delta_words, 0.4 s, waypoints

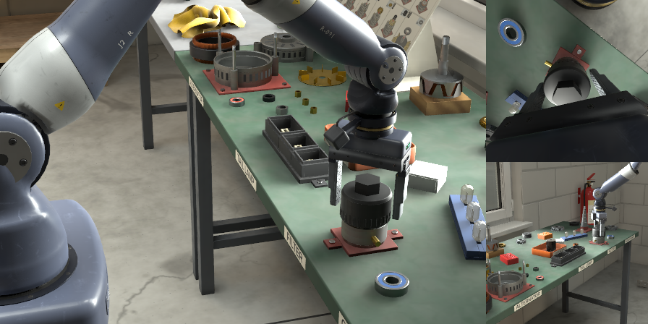R 184 583 1083, 0 100 0, -89 0 45, 88. Camera 649, 0 43 90, 100 0 0

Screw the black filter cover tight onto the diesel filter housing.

R right 0 ccw 52
